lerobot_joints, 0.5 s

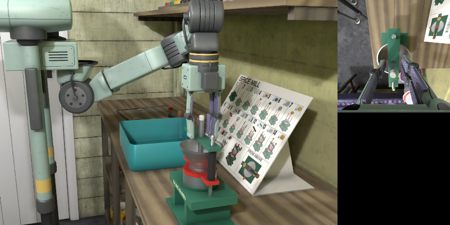R joints 14 114 78 86 -113 -102 -14, 478 -458 215, 1 0 -100, 100 0 1, 39. Torso joints 597. Base. Camera 194 -1147 448, 28 93 -25, 96 -28 1
{"j1.pos": 14.0, "j2.pos": 114.3, "j3.pos": 78.5, "j4.pos": 85.6, "j5.pos": -113.5, "j6.pos": -102.4, "j7.pos": -14.4, "grip.pos": 32, "t1.pos": 596.8, "forward.pos": 0.0, "left.pos": 0.0, "turn_left.pos": 0.0}

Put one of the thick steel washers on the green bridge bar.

{"j1.pos": 4.8, "j2.pos": 115.4, "j3.pos": 74.1, "j4.pos": 94.6, "j5.pos": -116.8, "j6.pos": -102.2, "j7.pos": -16.2, "grip.pos": 28, "t1.pos": 596.8, "forward.pos": 0.1, "left.pos": 0.0, "turn_left.pos": 0.0}
